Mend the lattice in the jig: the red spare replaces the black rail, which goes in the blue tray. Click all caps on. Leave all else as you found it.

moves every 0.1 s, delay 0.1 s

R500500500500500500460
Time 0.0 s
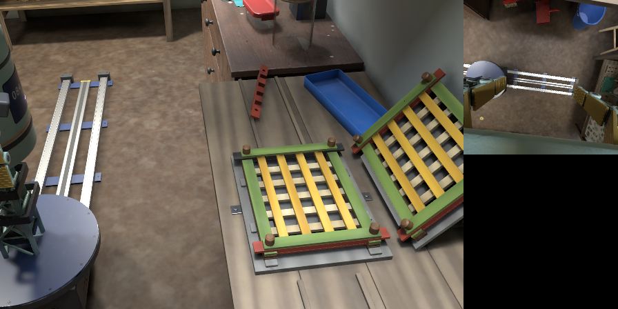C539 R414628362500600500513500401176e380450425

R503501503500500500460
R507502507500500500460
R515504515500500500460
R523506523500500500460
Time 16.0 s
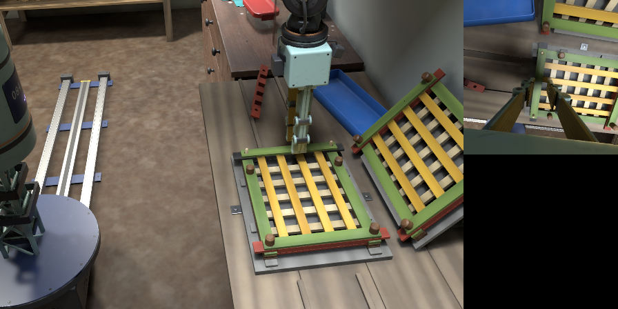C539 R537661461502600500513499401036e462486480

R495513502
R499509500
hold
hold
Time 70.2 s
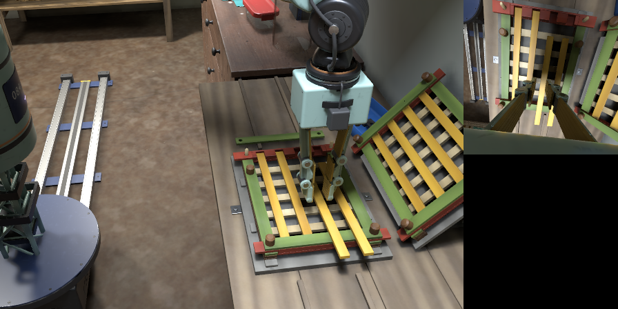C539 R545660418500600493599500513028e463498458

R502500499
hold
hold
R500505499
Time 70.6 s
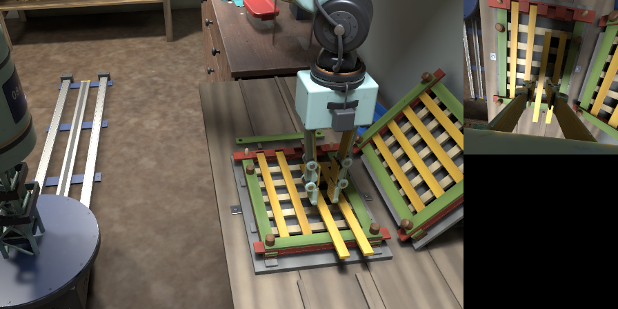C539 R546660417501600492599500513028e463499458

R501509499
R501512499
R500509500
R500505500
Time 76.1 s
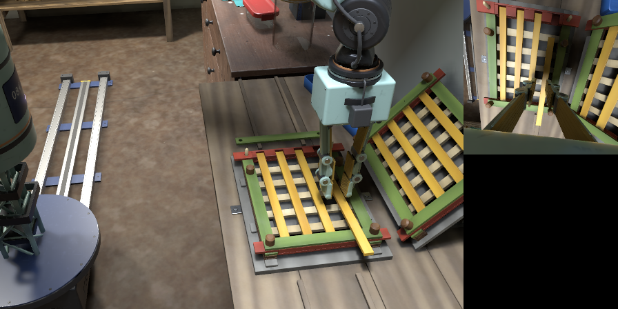C539 R555660420500600493599501513028e467503460

R506500495
hold
hold
hold
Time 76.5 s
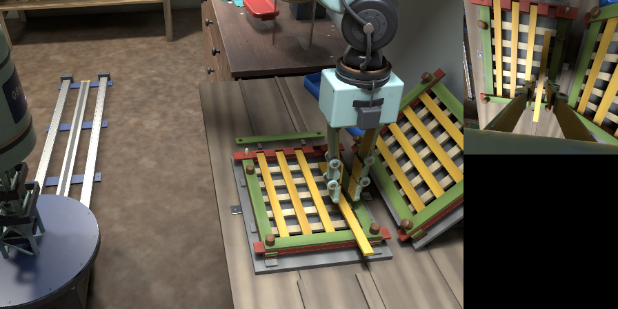C539 R557660418501600492599500513028e468506460

R500504500
R500509500
R500512500
R500511500
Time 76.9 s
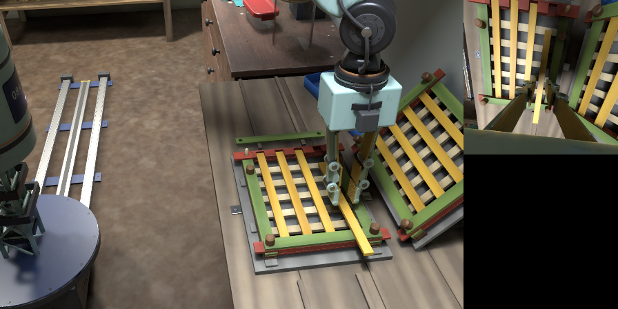C539 R557663418501600491599500513028e468507460

hold
R500502500
hold
R500500500500500500472
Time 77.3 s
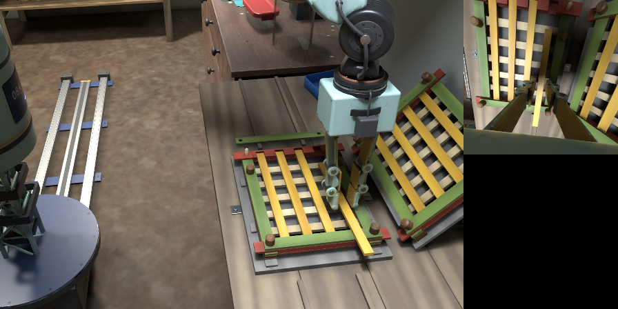C539 R557665418501600491599500513028e469508460

hold
hold
hold
hold
hold
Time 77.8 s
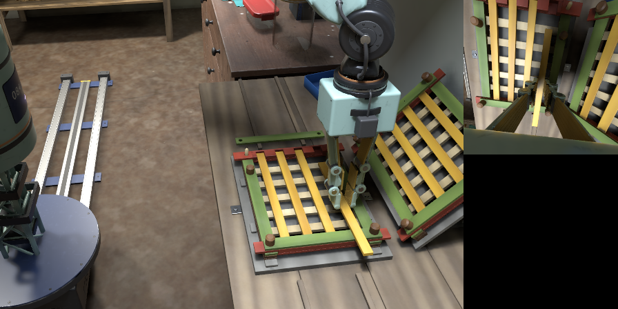C539 R557665418501600491599500513017e469508460

hold
hold
R500496504501500500500
R499491510503500500500
R498490520503500501500
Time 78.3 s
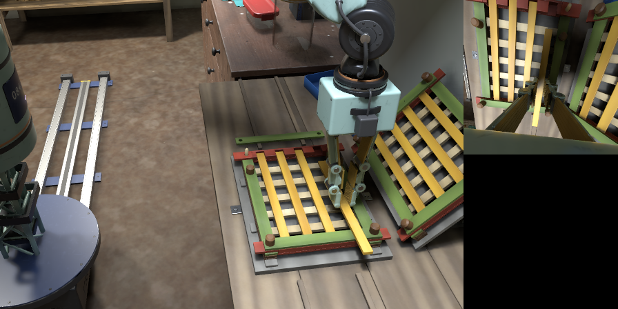C539 R557664419501600492599500513016e469508460

R497494529503500501500
R496497536503500501500
R495498536503500501500
R497503526505500501500
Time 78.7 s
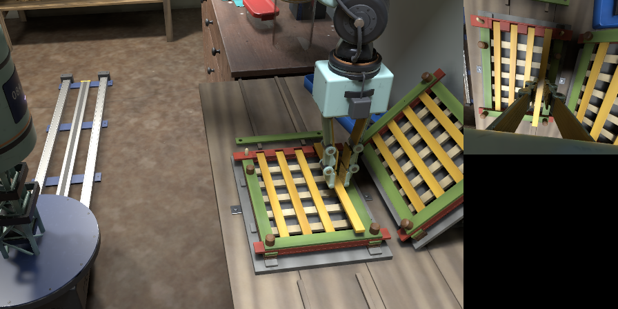C539 R556661432501600495599499513016e468503465

R499509513507500501500
R500510500508500501500
R501508494506500501500
R502505491504500500500
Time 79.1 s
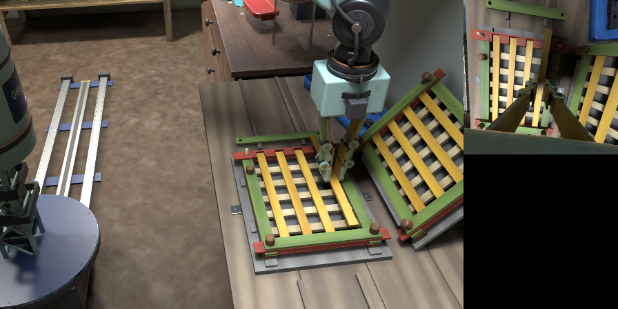C539 R555664437499600503599500513016e469504466

R502502491
hold
R500501498
hold
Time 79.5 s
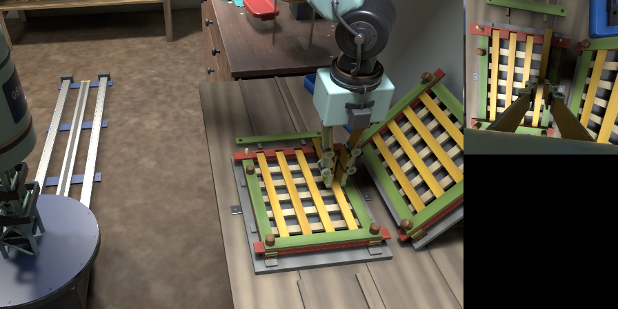C539 R556665434499600506599500514016e469507462

hold
R500500496
R501501492
R501501490
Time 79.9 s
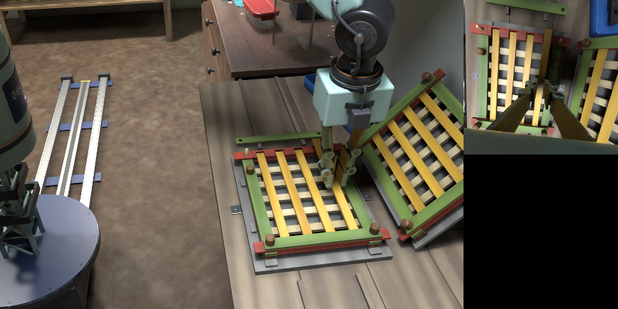C539 R556665433500600505599500514016e469507462

R501502491499500500500
R501503495497500499500
R501505499496500499500
R500503501
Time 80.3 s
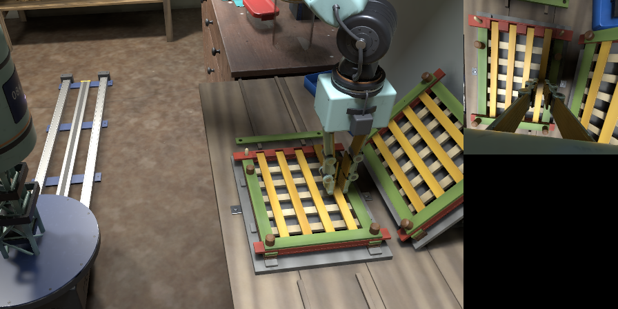C539 R556667430500600503599499513016e470509460

hold
hold
hold
R500500500500500500510
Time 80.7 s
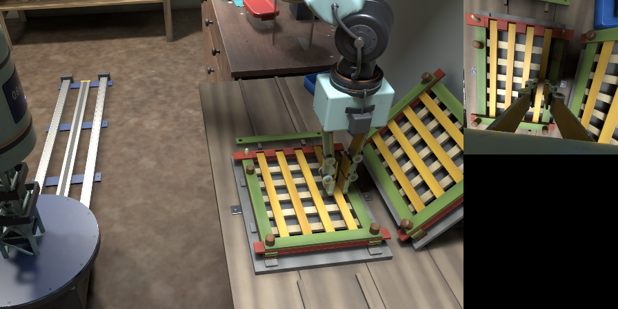C539 R556667430500600502599500514016e470508461

R500500500500500500505
hold
hold
R500499500
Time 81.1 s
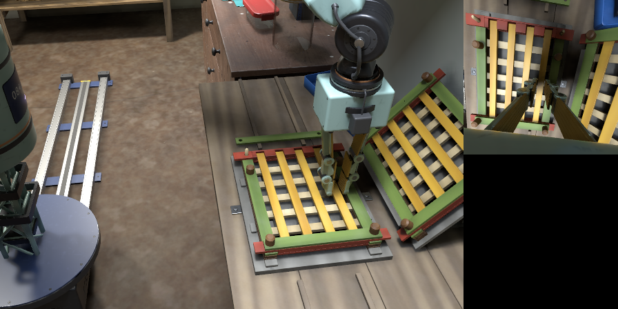C539 R556667430500600502599500514022e470508461

R500494500
R500487500500500500516
R499479501499501500500
R498477504499503500500
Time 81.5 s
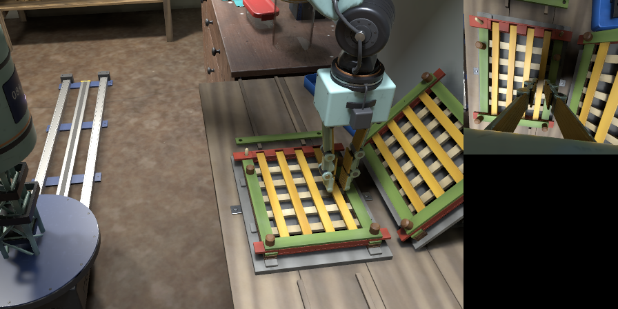C539 R556663430500600501599499513024e469507462

R495482511500509501500
R492492518500515501500
R488499528500523501500
R484499536500529501500
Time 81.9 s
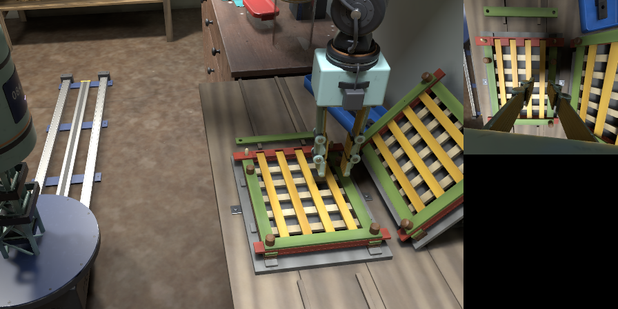C539 R554658435500600501600500497038e466500465

R482499540500533501500
R482500541500534501500
R481499542500534501500
R481499542501534501500
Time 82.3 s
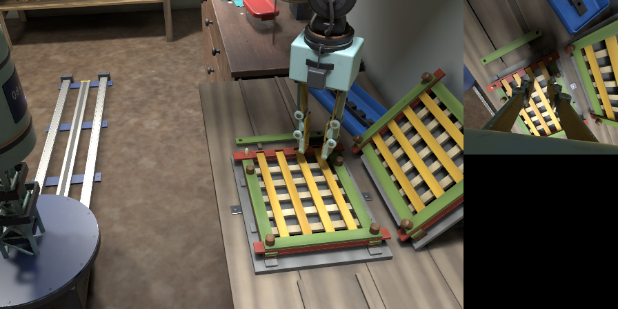C539 R546657452501600499587499450038e464491475

R481500542501535501500
R482500541501534501500
R482500541501533501500
R483500539501532501500
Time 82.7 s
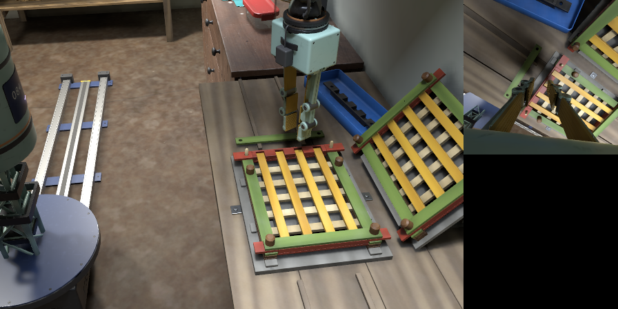C539 R538657470501600499551498414038e462484485

R486502532501527501500
R489507525502521501500
R493517515502513502500
R497525508501506501500
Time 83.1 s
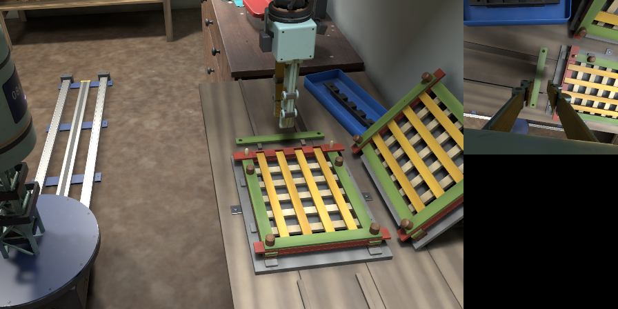C539 R532659483501600499516499401038e461480494

R499526503501502501500
R499518500
R500509499
hold
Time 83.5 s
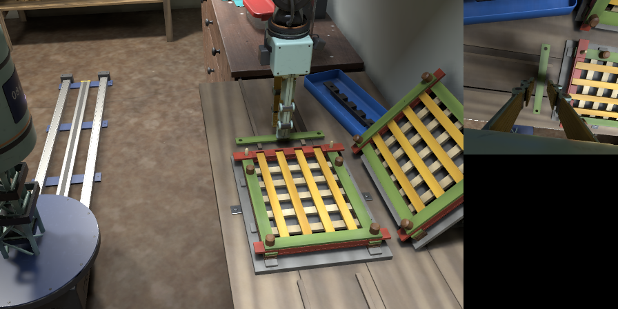C539 R532668484499600500513500401038e465486494

hold
hold
R500504500
R500509500
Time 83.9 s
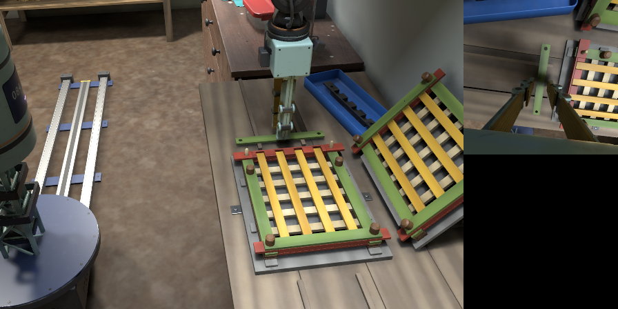C539 R532669484500600500513500401038e466487494

R500512500
R500510500
R500506500
hold
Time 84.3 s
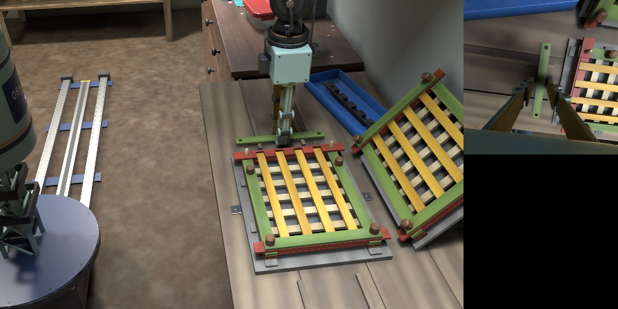C539 R532673484500600500513500401038e467490493

hold
R499499500500500500462
hold
R500500500
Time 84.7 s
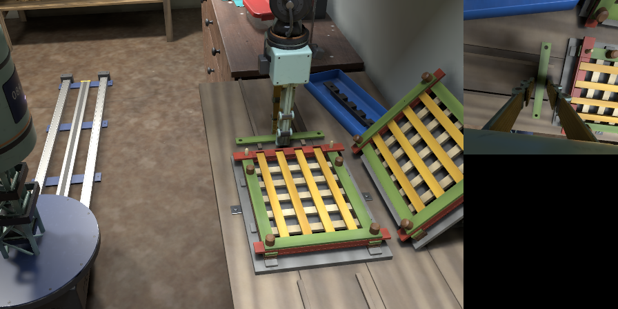C539 R532673484500600500513500401035e468490493

hold
hold
hold
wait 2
R500493500
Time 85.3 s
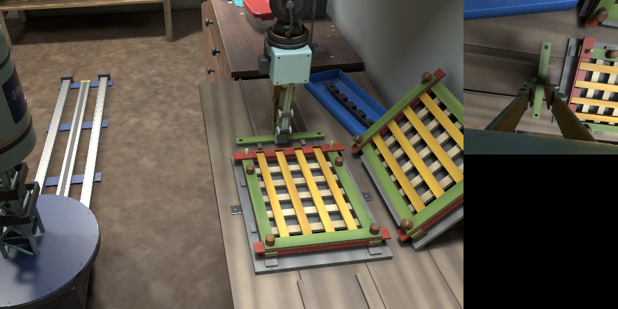C539 R532673484500600500513500401022e468490493

R500484500
R500474500
R500472500
R500473497
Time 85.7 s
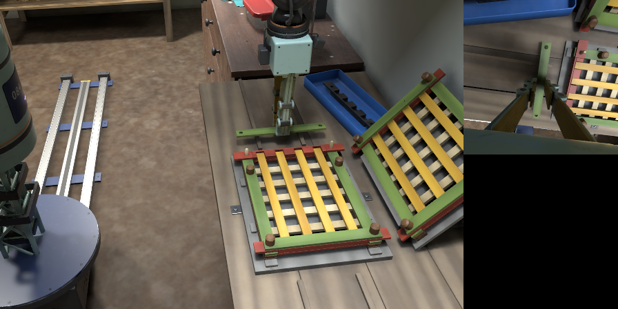C539 R532666484500600500513500401022e465486494

R501478492
R502486483
R504493475
R505497465
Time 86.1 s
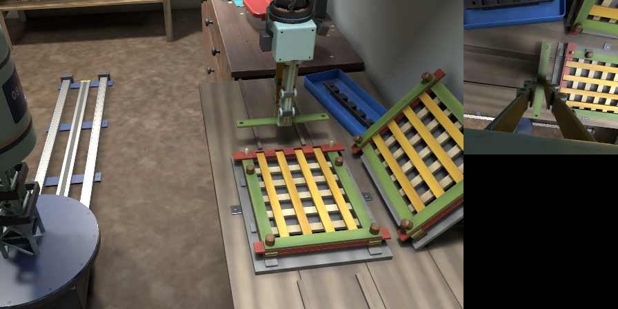C539 R532657479500600500513500401022e461480492

R505499460
R504502465
R504504475
R502506486
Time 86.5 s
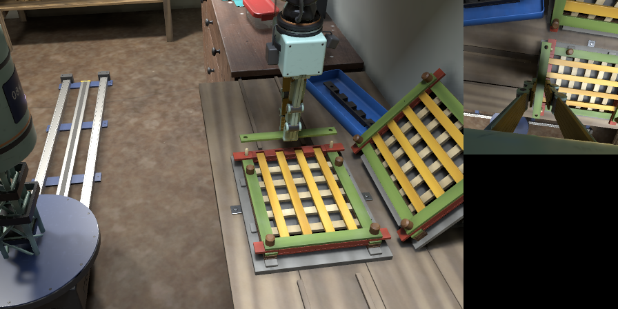C539 R534657464499600501513501401022e460483482

R501507494
R500506499
hold
hold
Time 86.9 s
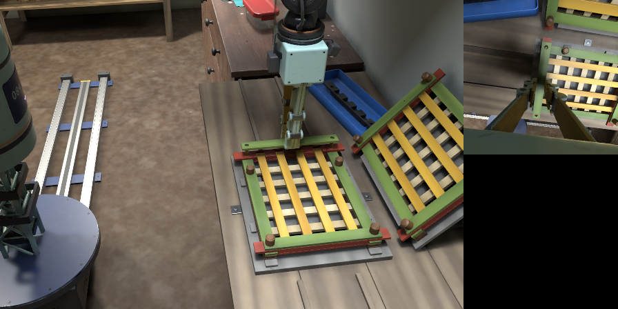C539 R535660462499600500513500401022e461485480

hold
R500503500
R500505500
R500508500
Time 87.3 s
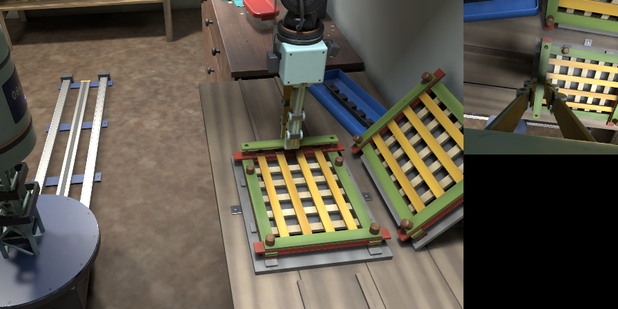C539 R535660462500600500513500401022e462485480

R500509500
R500510500
R500509500
R500505500
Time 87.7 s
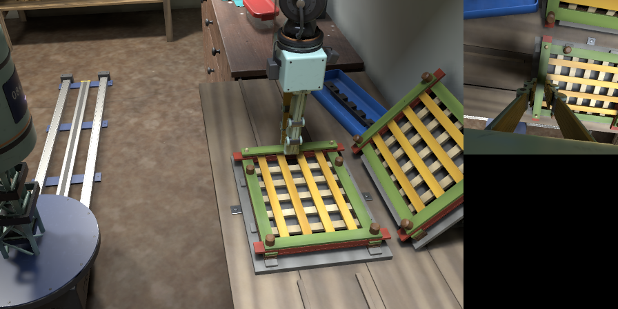C539 R535664462499600500513500401022e463487480

hold
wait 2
R500501500500500500511
hold
hold
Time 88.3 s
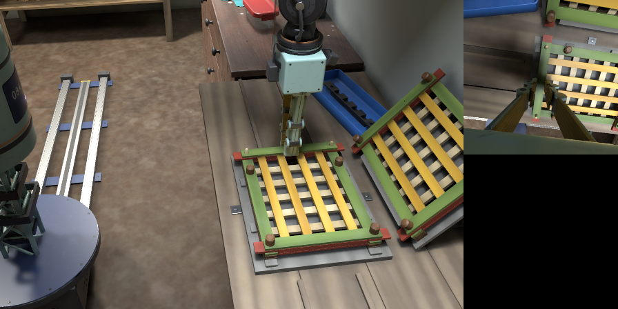C539 R535665462500600500513500401023e464488480

hold
R500496500
R500490500
R502484499
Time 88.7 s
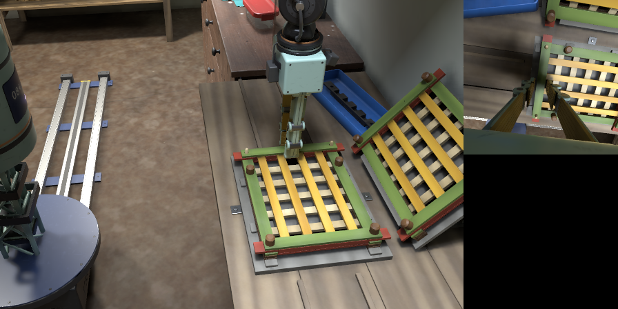C539 R535665462500600500513500401034e464488480

R505482498
R514485495
R525492490
R536499486
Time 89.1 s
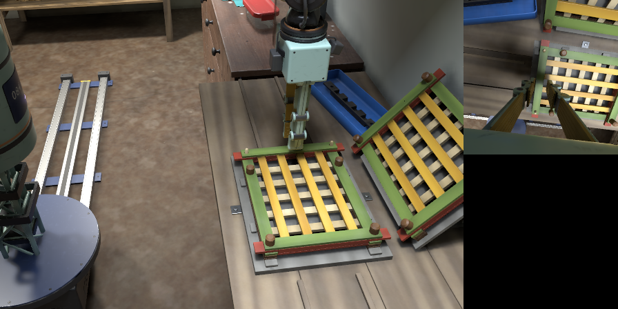C539 R537658461500600500513500401034e462485480

R545502483
R545501483
R538502485
R526504490
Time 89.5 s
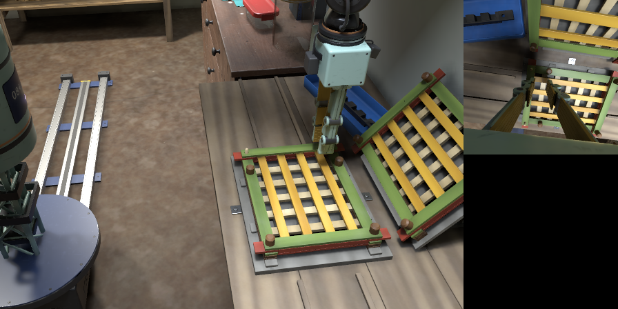C539 R554657454498600500513501401034e469497477

R514507494
R506507497
hold
hold
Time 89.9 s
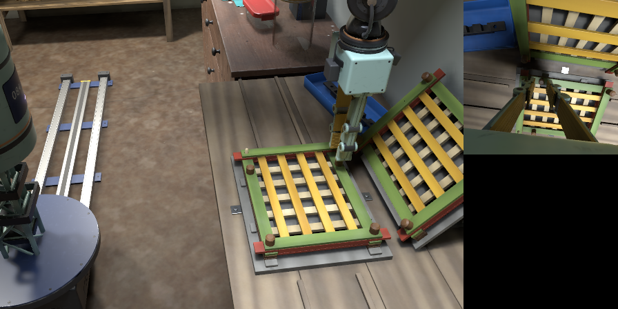C539 R562660451498600500513501401034e472504476

R500500500
hold
R500501500
R500501500
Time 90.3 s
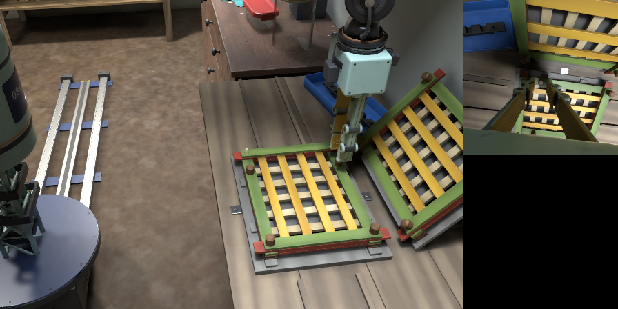C539 R562660451499600500513500401034e472503476

R500506500
R500512499
R500515499
R500513500
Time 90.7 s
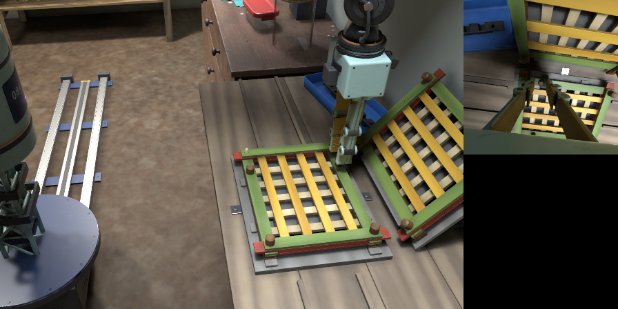C539 R562662451499600500513500401034e473505475

R500508500
hold
hold
R500499500500500499466
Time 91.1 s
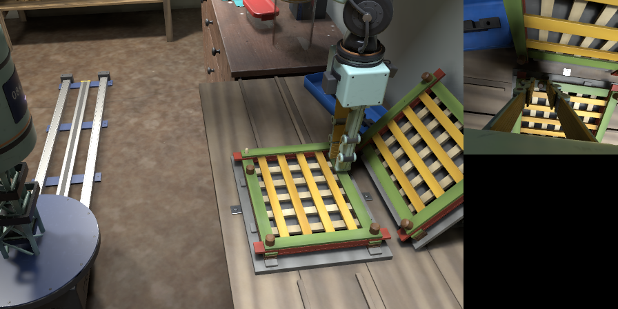C539 R562666451499600500513500401034e474507475

hold
R500500500
hold
hold
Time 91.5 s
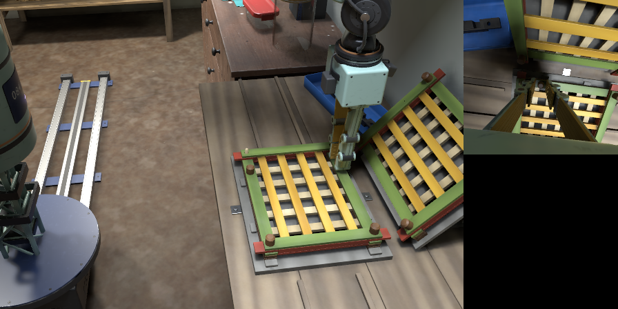C539 R562666451500600500513500401023e473507475

hold
hold
hold
R500494500
R500487501
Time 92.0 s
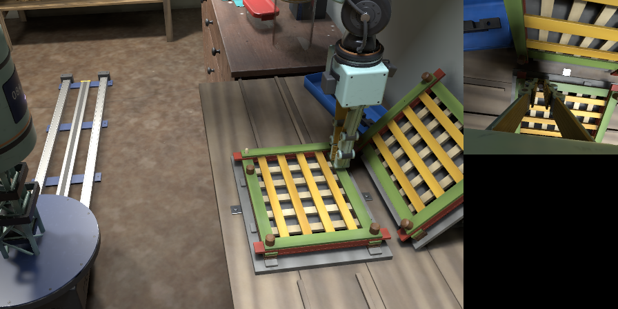C539 R562666451500600500513500401016e473507475

R499481505
R499482510
R497487520
R495495529
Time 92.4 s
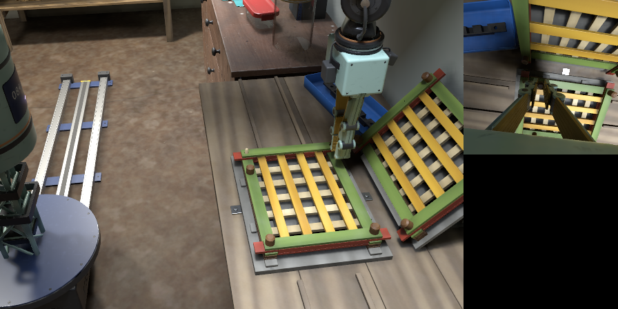C539 R562659453501600500513500401016e471502477

R495500529
R496502521
R498507511
R499509504
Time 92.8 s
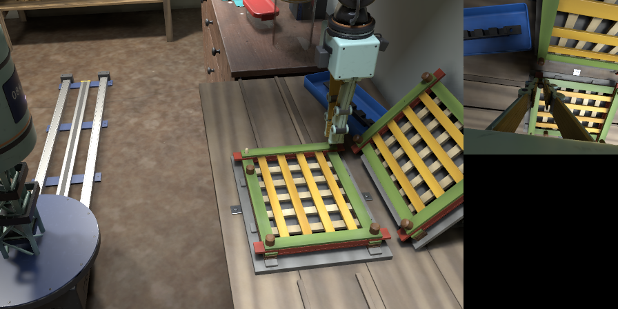C539 R560659464501600499513499401016e471498484

R500508500
hold
R500500500
hold
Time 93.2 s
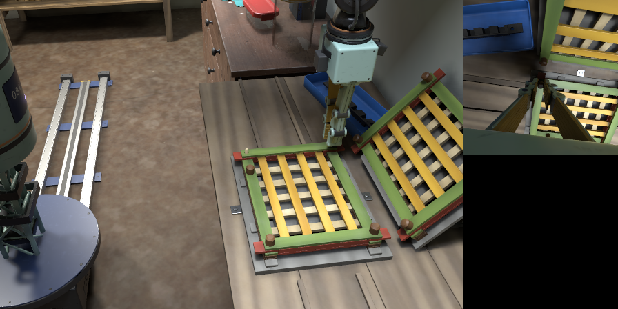C539 R559661465500600500513500401016e472500483

hold
R500503500
R500506500
R500508500
R500507500
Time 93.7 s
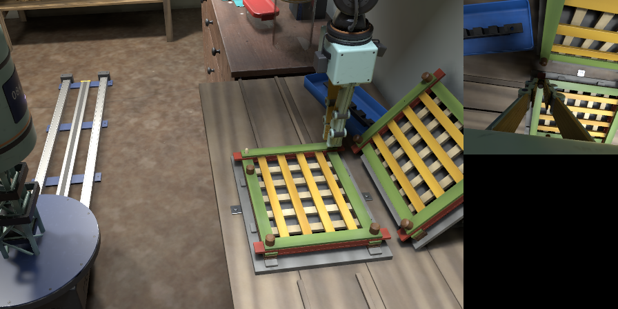C539 R559662465500600500513500401016e472500483

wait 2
R500503500
R500501500
hold
R500501500500500500515
hold
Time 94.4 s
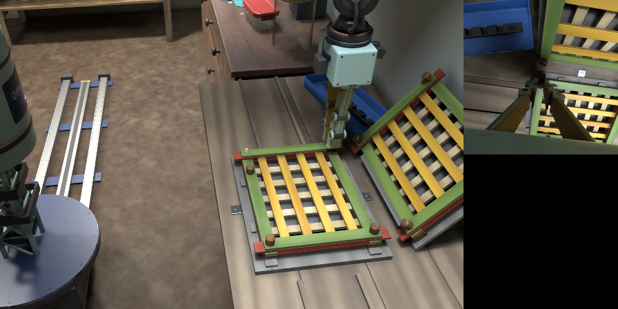C539 R560663465500600500513500401016e472501483

hold
hold
R500498500
R499494500
